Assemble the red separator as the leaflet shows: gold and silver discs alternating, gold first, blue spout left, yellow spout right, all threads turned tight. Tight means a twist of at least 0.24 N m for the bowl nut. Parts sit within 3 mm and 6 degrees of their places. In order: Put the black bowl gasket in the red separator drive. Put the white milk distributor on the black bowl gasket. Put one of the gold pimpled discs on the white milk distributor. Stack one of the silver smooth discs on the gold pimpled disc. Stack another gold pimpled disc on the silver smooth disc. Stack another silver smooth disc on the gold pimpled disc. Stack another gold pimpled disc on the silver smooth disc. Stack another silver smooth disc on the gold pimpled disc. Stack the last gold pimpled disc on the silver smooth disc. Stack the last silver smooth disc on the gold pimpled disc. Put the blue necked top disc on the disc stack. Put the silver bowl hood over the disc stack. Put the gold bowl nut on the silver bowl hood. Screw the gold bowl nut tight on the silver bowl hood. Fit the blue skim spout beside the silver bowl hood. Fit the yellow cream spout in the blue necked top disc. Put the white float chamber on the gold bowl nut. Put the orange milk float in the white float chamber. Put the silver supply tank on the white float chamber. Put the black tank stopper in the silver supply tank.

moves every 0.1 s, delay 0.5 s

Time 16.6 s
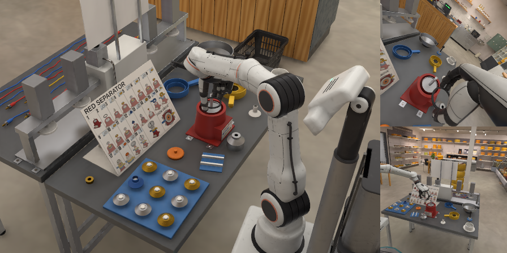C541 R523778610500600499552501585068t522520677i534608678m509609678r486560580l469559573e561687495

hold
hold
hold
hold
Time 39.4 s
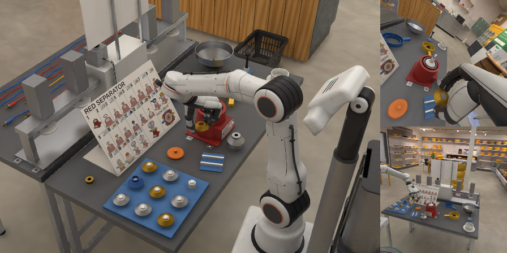C541 R513787584499600498572502569053t522529676i534603678m509604678r486560582l469559574e559686489

R512500551501493500500
R510508542502494500500
R508511531502496500500
R505507516
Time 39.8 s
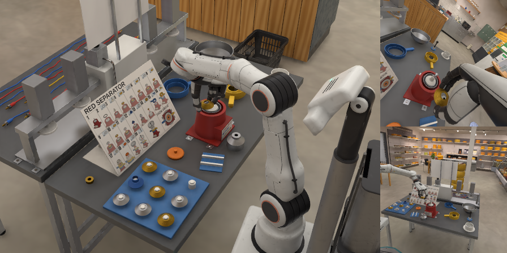C541 R518778606500600498565501576053t522529676i534603678m509604678r486560582l469559574e558688496

hold
R500499499
hold
hold
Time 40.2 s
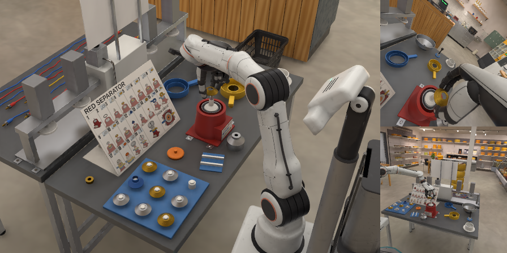C541 R522779626500600498557501582053t522529676i534603678m509604678r486560582l469559574e555692507

hold
hold
hold
hold
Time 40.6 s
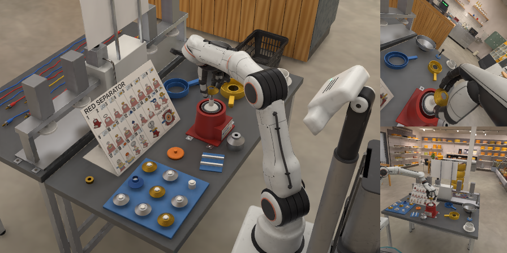C541 R523780629500600499556500583053t522529676i534603678m509604678r486560582l469559574e554693510

hold
R500499498
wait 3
R501509499
R502520498
R502527498
R501525499
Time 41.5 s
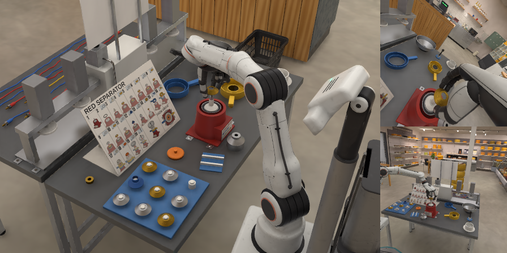C541 R523780629500600500556500583053t522529676i534603678m509604678r486560582l469559574e554693510

R501523499
R500519499
R500513499
R500508499
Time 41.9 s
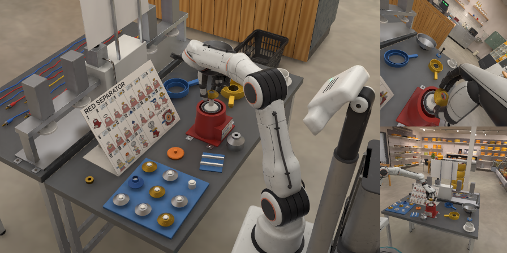C541 R523786628500600499556500583053t522529676i534603678m509604678r486560582l469559574e554694510

R501504499
hold
hold
hold
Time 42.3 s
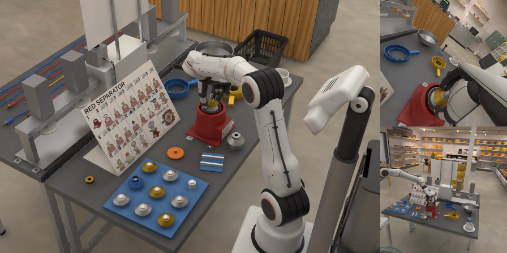C541 R523796628500600499556500583053t522529676i534603678m509604678r486560582l469559574e553695513

Rt500503500i499498500m500498500
Rt500501500i500499500m500499500
Rt500499500i500501500m500501500
Rt500499500i500502500m500502500
Rt500498500i500503500m500503500
Rt500497500i500503500m500503500
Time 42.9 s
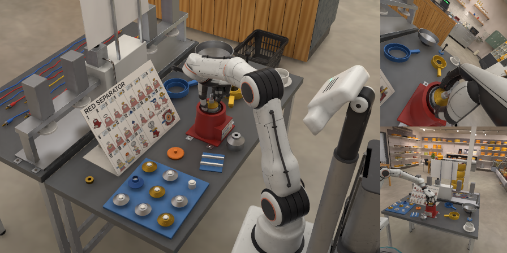C541 R523797628500600499557500582053t522529676i534603678m509605678r486560582l469559574e552696514

Rt500497500i500505500m500503500r500499502l500499502
Rr500497504l500500504
Rr500496505l501498507
Rt500499500r500496505
Rr500498504l500499503
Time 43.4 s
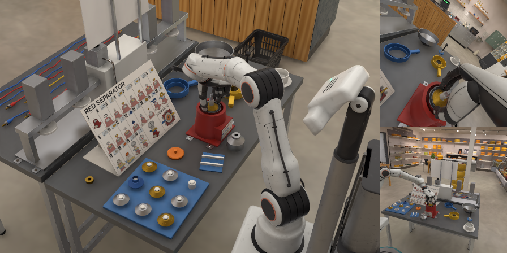C541 R523797628500600500557500582058t522527676i534605678m509607678r486560582l469559574e552696514

Rr500500503l500500502
R500491499r500500503l500500502
R500478499r500501502l501499503
R498465494500498500500r500501502l501499501
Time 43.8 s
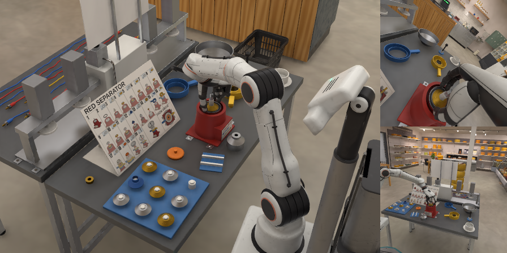C541 R523797628500600500557500582064t522524676i534610678m509609678r486556586l469557580e552696514

R494457487500497500500r500501502l501499501
R488459478500495500500r500501502
R483470468500493500500
R480486462500491500500
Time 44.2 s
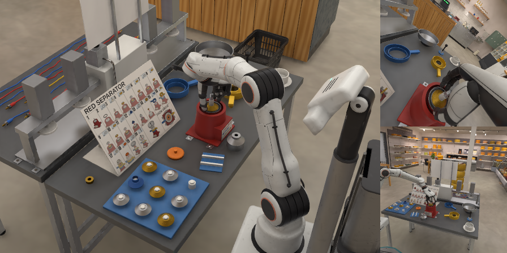C541 R523795628500600500557500582064t522524676i534610678m509609678r486555591l469557583e552695513

R478500459499490500500
R477511458499490500500
R477517459499490500500
R478521459499490501500
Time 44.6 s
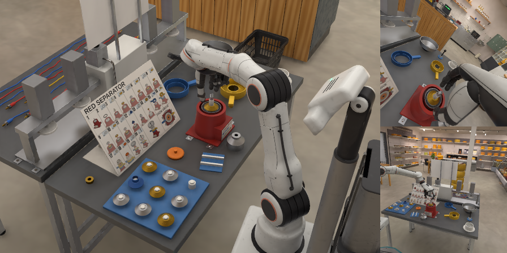C541 R519778622500600500551500586064t522524676i534610678m509610678r486556593l470556584e556691505

R479522461499491501500
R479524461499491500500
R478525461499491500500
R479525462499491501500
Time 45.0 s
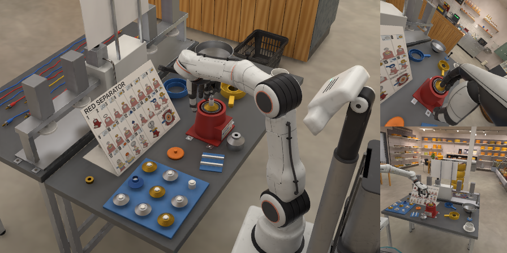C541 R509780604501600501538499592064t522524676i534610678m509610678r486557593l470555584e560687493

R479525463499491501500
R480527463499491501500
R480528463499491501500
R481529465499491501500
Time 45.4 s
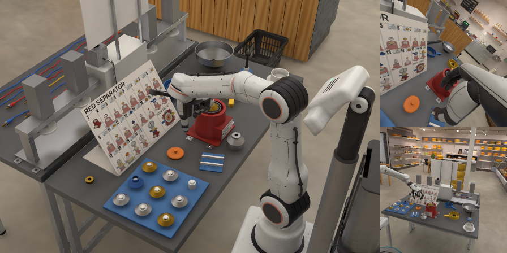C541 R500790587501600501525499597064t522524676i534610678m509610678r486557593l470555584e562686486

R481531467499492501500
R484530471499493501500
R489525479499495501500
R494517487498497500500
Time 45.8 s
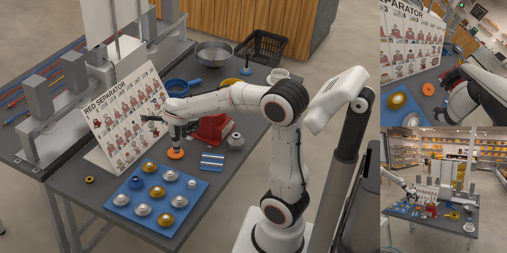C541 R491801570501600501512499599064t522524676i534610678m509610678r486557593l470555584e562685483

R497507495
hold
R501500501500500501500
hold
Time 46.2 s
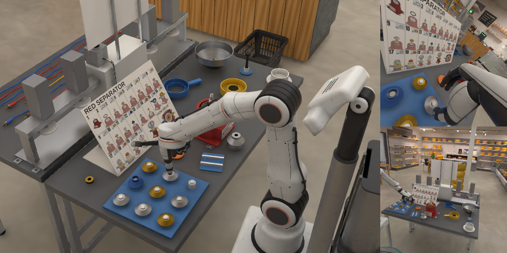C541 R484814557501600501500499600064t522524676i534610678m509610678r486557593l470555584e558686484

hold
R501499500
hold
hold
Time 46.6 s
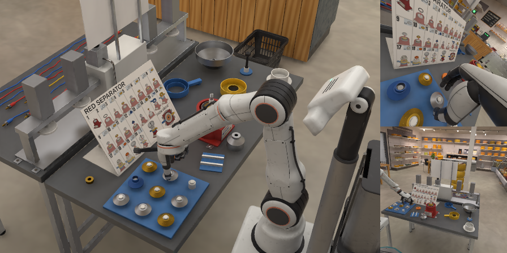C541 R482817555501600500499500600064t522524676i534610678m509610678r486557593l470555584e556686485

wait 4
R501500501
hold
hold
hold
R502512500
R503523501
R503524501
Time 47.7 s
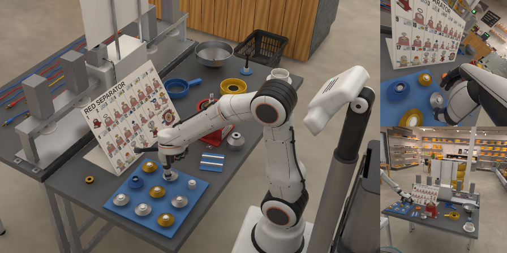C541 R482818555500600500499500600064t522524676i534610678m509610678r486557593l470555584e556686485

R501515500
R501507499
hold
hold
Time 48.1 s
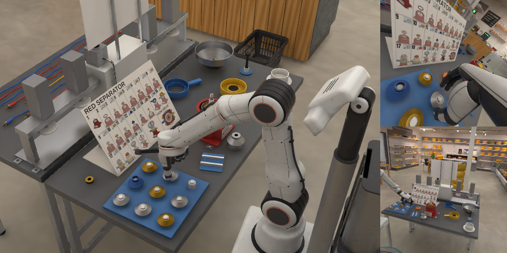C541 R483821555500600500499500600064t522524676i534610678m509610678r486557593l470555584e555687485

hold
Rt500505500i500495500m500494500
hold
Ri500494500m500494500
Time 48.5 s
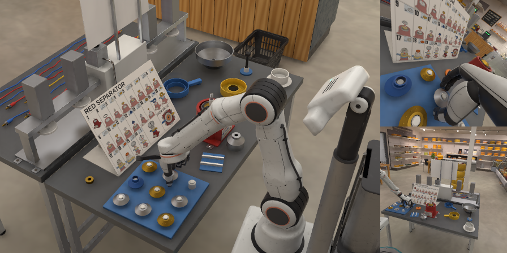C541 R483827555500600500499500600064t522524676i534610678m509610678r486557593l470555584e550688488

Rt500504500i500494500m500494500
Rt500499500i500494500m500499499
Ri500494500
Rt500504500i500499500m500497499
Rt500509499i499499499m499495499r500501496l500500497
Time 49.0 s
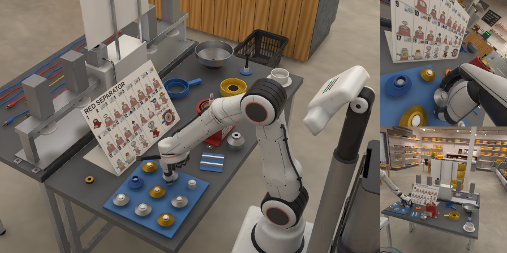C541 R483827555500600500499500600056t522527676i534605678m509605678r486557593l470555584e550688488

Rr500500496l501500496
Ri499497499m500495499r500500496
Rr500500496l501501496
Rr500500496
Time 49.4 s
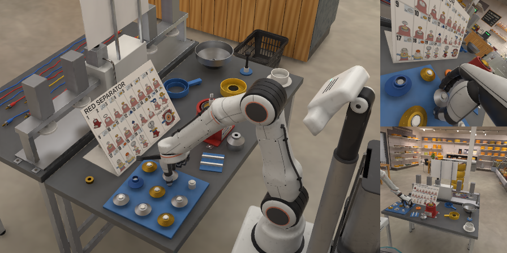C541 R483827555500600500499500600055t521525677i534600679m509603678r486557593l470555584e550688488

Rr499501496l500501497
R501493501r499501496l500501497
R501480502
R504467506500501500500r500501497l500501497
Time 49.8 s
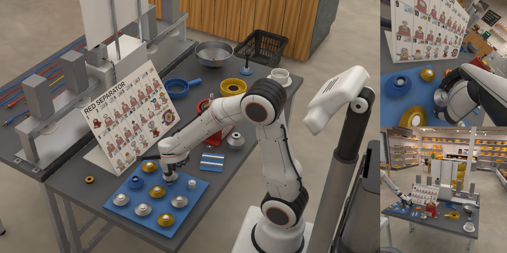C541 R483827555500600500499500600053t522527677i533601678m509602678r486557589l470556581e550688488

R508457511500503500500
R512455519500505500500r500502499
R516458527499507499500
R519464534499508499500
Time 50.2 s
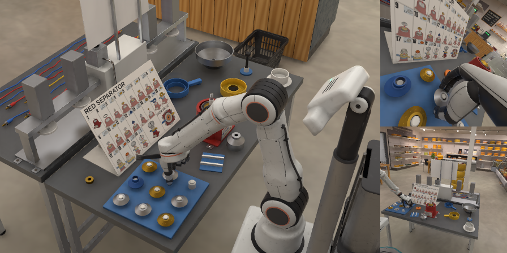C541 R483825555500600500499500600053t522527677i533601678m509602678r486557584l470557576e551688488

R521468538500509500500
R522472540500510500500
R523474540501510499500
R524476541501510499500
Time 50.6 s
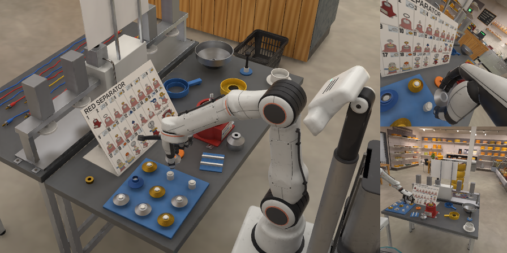C541 R487807562499600500504500600053t521527677i533601678m509602678r486559582l469558574e561685483

R524477542501510499500
R524478543501511499500
R524479543501511499500
R524480542501510499500
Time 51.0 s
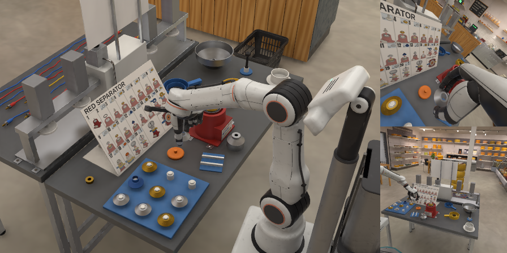C541 R496794578499600499518501598053t521527677i533601678m509602678r486559582l469558574e564685483

R524481544501510499500
R525487545501511499500
R525495545501511499500
R522502539502510500500
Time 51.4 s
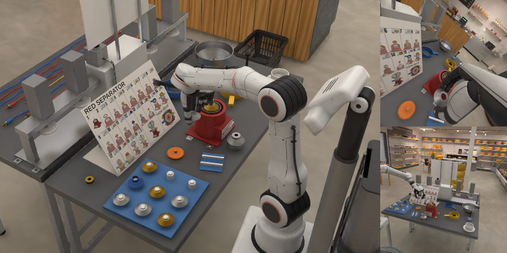C541 R506784597499600499533501595053t521527677i533601678m509602678r486559582l469558574e562686488

R518507532502508500500
R512508519502505499500
R505505508
hold
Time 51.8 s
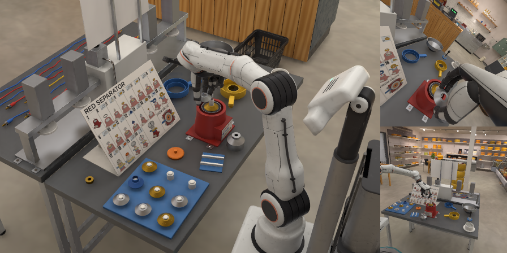C541 R516777616500600498547502588053t521527677i533601678m509602678r486559582l469558574e558689499

R500499498
hold
hold
hold
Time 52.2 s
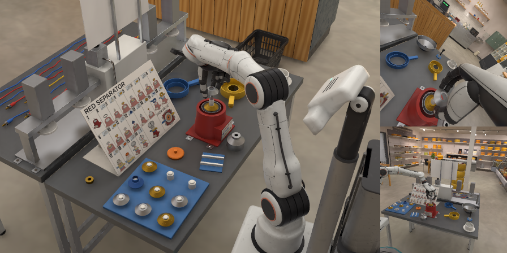C541 R523780628500600499556501583053t521527677i533601678m509602678r486559582l469558574e555693509

hold
hold
hold
R500498498
hold
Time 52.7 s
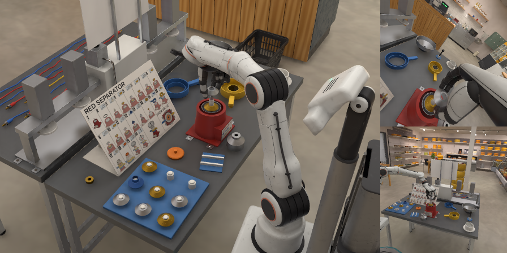C541 R523780628500600500556500583053t521527677i533601678m509602678r486559582l469558574e555693509

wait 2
R501510501
R502520502
R502526501
R501525499
R500524498
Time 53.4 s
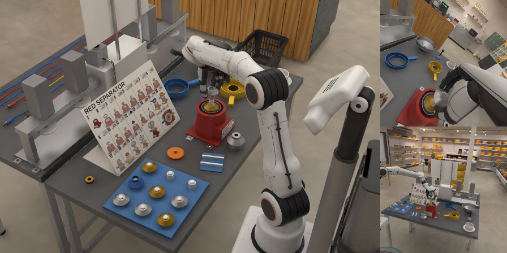C541 R523780628500600500556500583053t521527677i533601678m509602678r486559582l469558574e555693509

R500519499
R500513499
R501508499
R501504499
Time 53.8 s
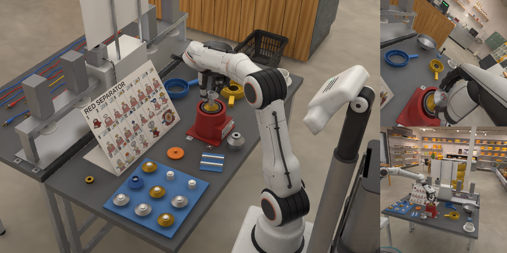C541 R523787629500600500556500583053t521527677i533601678m509602678r486559582l469558574e554694511

hold
hold
Rt500505499i500498500m500496499r500501499
Rt500502500i500499500m500499500r500501500
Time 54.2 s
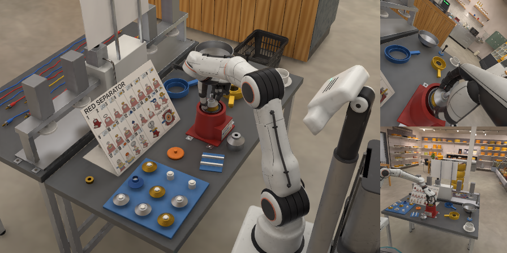C541 R523796629500600500556500583053t521527677i533601678m509602678r486559582l469558574e553695513

Rt500499500i500501500m500501500r500499500
R500499499t500499500i500502500m500502500r500499500
Rt500498500i500502500m500502500
Rt500498500i500503500m500502500
Rt500496500i500506500m500506500r500500502l500499502
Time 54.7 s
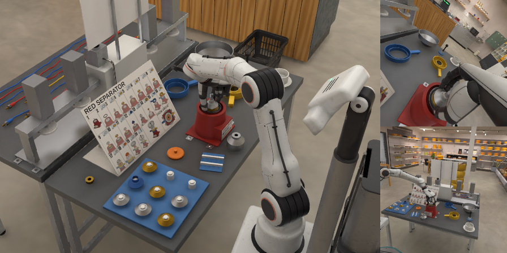C541 R523797629500600500556500583053t521527677i534601678m509602678r486560582l469558574e552696514

Rt500498500r500500505
Rr500499505l501498507
Rm500501500
Rr499500503l500500505
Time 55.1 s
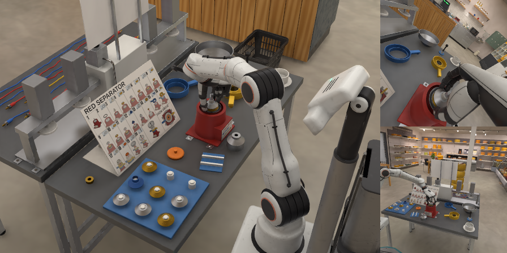C541 R523797629500600500556500583057t521525677i534603678m509604678r486559582l469558574e552696514

Rt500501500r499500503l500500503
R501497499
R500484499r500500503l501500502
R499470498r500500503l501500502
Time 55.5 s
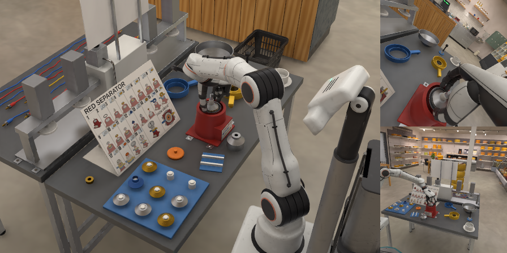C541 R523797629500600500556500583065t521523677i534609678m509610678r486559586l469557577e552696514

R493459492500498500500
R486457485500496500500r500499502
R478464476499494500500
R472477469499492500500r500499501
